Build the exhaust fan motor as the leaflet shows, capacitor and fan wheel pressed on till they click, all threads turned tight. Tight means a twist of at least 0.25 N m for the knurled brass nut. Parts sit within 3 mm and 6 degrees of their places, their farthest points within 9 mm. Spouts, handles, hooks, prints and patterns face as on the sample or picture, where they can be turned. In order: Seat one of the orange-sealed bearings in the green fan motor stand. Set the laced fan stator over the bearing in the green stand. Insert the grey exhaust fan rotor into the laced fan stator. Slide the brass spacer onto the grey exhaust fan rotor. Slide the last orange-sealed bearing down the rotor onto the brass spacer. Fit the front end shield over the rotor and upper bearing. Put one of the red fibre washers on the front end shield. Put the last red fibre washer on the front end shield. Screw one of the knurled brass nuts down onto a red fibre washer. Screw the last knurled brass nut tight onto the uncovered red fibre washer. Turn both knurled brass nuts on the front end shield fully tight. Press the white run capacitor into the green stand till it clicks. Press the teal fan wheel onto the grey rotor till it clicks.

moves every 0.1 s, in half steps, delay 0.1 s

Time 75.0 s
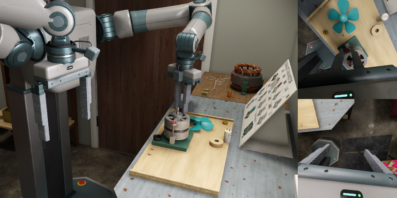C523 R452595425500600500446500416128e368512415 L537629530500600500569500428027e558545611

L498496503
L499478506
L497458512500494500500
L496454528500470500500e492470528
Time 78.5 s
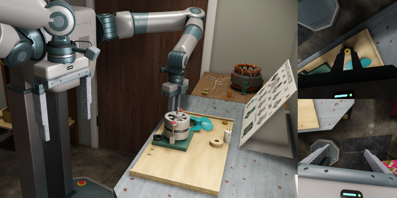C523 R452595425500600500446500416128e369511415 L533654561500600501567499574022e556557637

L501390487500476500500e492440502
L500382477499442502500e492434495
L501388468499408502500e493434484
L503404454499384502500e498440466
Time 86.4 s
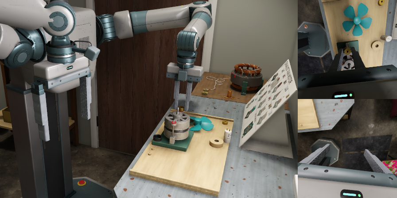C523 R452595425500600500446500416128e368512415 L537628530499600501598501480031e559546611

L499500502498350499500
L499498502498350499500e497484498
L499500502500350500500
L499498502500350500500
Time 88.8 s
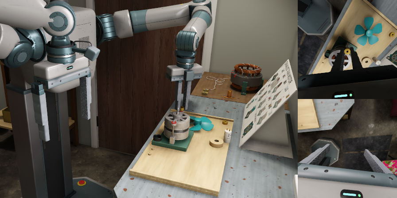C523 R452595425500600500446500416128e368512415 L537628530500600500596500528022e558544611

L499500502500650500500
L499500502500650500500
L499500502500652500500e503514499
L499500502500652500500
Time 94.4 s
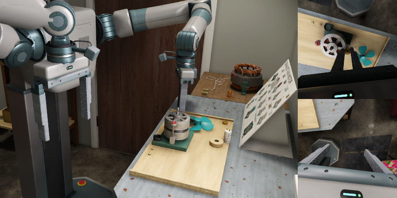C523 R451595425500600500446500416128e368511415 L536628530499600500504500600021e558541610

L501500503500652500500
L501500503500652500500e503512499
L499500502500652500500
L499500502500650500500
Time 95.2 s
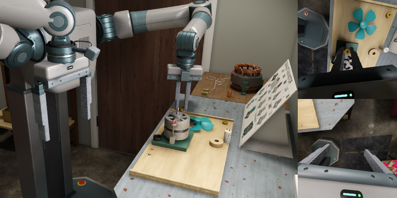C523 R452595425500600500446500416128e368512415 L537628530500600501599500487022e559546611

L499500502500652500500e503512499
L499500502500650500500
L499500502500650500500
L499500502500650500500e502510501
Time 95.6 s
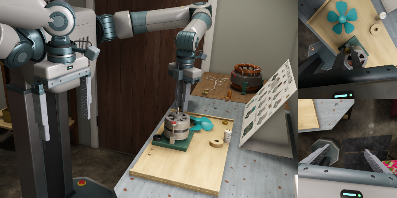C523 R452595425500600500446500416128e368512415 L537628530500600501557500418022e559547611

L499500502500650500500
L498500503500652500500
L498500503500652500500
L498500503502652501500e503514499
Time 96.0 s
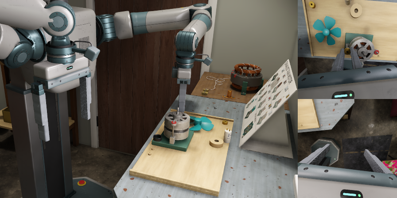C523 R452595425500600500446500416128e368512415 L537628530501600500478500403022e559549611

L498500503502650501500
L498500503502650501500e501506498
L498500503502650501500
L498500503500644500500
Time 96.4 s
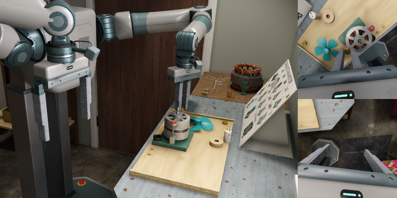C523 R452595425500600500446500416128e368512415 L537628530501600500413500451022e559551612

L498500503500604500500
L498498503500560500500
hold
hold
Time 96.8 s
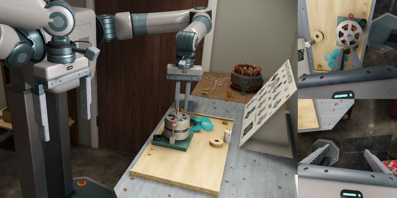C523 R452595425500600500446500416128e368512415 L537628530500600499401501512022e560552612

hold
hold
L500498504500500500510
hold
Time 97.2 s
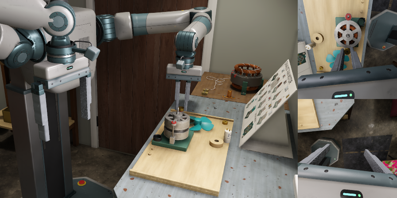C523 R452595425500600500446500416128e368512415 L537628530501600499401501516022e560553612

hold
hold
L500496500
L503474502
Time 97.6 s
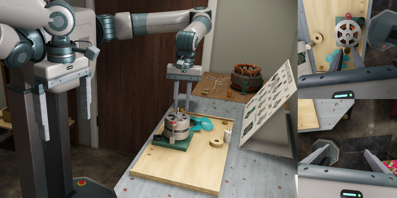C523 R452595425500600500446500416128e368512415 L537628530500600499401501516032e560553612

L508452505500494500505e495468504
L522436514502468501500
L534438521502438501500
L545456526502406501500
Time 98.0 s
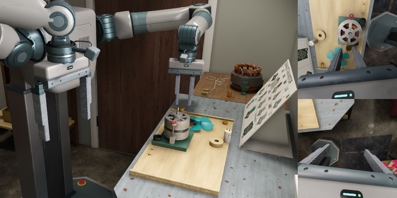C523 R452595425500600500446500416128e368512415 L539621531500600500400500507037e559549613

L553478528500384500500e494484536
L558498532500372500500e496496537
L564512533500368500500e496500537
L571526537500366500500
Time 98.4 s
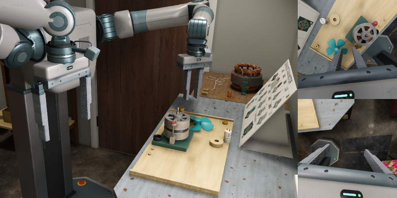C523 R452595425500600500446500416128e368512415 L547618535500600500415500448037e558546619

L576538540500366500500
L578546542500364500500
L580550543500366500500e498524529
L584554543501368498500e498524529
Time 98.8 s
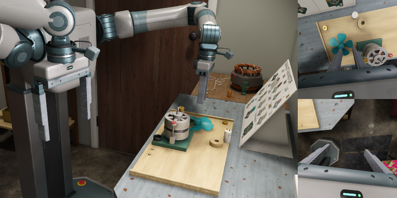C523 R452595425500600500446500416128e368512415 L559624541499600500473500404037e557548625

L587560545501372498500e499526525
L592566548501372498500e499532525
L596570550499370497500e500538519
L592572548499372497500e500536514
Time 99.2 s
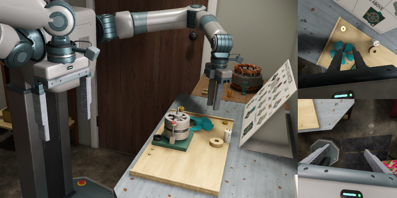C523 R452595425500600500446500416128e368512415 L574634548499600500543500410037e557552630

L585574546499378497500e501536510
L567568537499410497500
L548558525501444498500
L527538514
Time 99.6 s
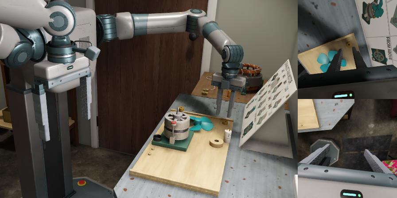C523 R452595425500600500446500416128e368512415 L587646555499600500587500451037e557558633

hold
L502506504498496499500
hold
L499498502
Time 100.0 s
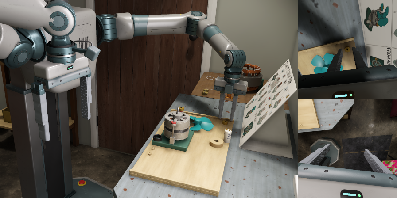C523 R452595425500600500446500416128e368512415 L589649556500600500591500458037e557560632

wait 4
L498498499
hold
hold
L497498501
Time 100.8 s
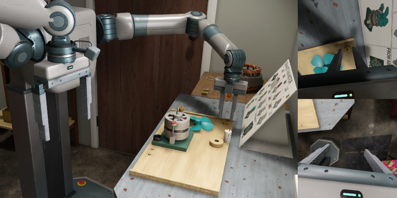C523 R452595425500600500446500416128e368512415 L589649556500600499591500458037e557560632

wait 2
L497514501
L497530501
L497532501
L499522502
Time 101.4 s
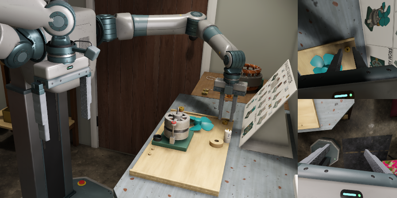C523 R452595425500600500446500416128e368512415 L589651556500600499591500458037e557561632

L499510502
L499504502500500500463
hold
hold
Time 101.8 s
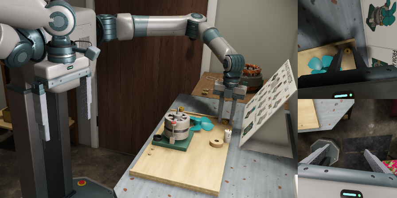C523 R452595425500600500446500416128e368512415 L589654556500600499591500458037e557563632

hold
L497496501
L492480497
L483458489501492498500
L465434473501468498500
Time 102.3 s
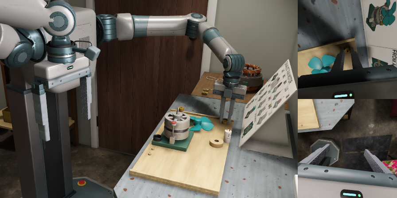C523 R452595425500600500446500416128e368512415 L589653555500600499591500459022e557563632

L447420457503438499500e503458476
L432418443502412501500e504450463
L423424438502394501500
L415430433500388500500
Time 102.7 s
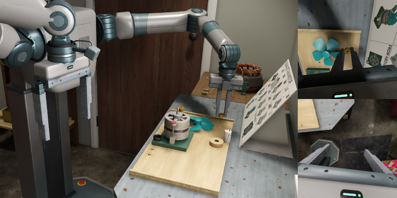C523 R452595425500600500446500416128e368511415 L581641548500600500600500491022e558557629

L411430428500386500500
L406432425499390502500
L406436425499392502500e500452432
L406438425500390500500
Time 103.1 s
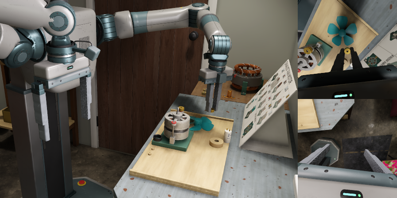C523 R452595425500600500446500416128e368512415 L567631537500600500586500551022e558550621

L407442426500386500500
L406444425500382500500
L405446422500380500500
L404452424499376502500e483444409
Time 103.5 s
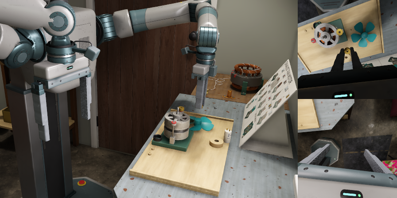C523 R452595425500600500446500416128e368512415 L552622524500600500540500592022e558541610

L409458427500374500500
L415472433500372500500
L419484438500374500500
L429506444498390499500
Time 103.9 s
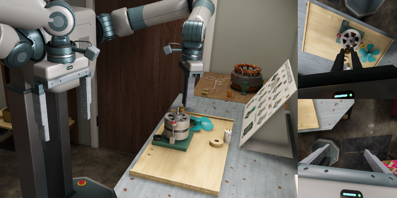C523 R451595425500600500446500416128e368512415 L538616512500600500472500596022e555532595

L438526452497414501500
L456542465499444502500
L472548480499470502500
L485538493
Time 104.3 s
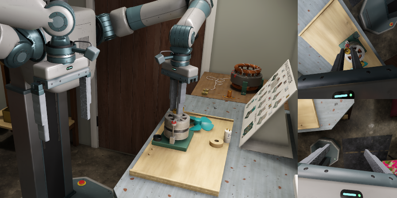C523 R451595425500600500446500416128e368512415 L528620504500600500433500574022e552529584

hold
hold
hold
hold
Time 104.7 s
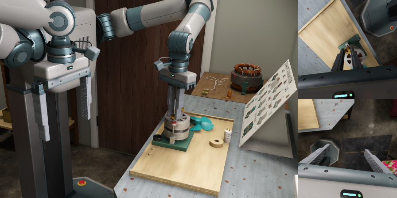C523 R452595425500600500446500416128e368511415 L527624504500600500430500572022e552532582

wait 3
L500498504
L501498506
hold
hold
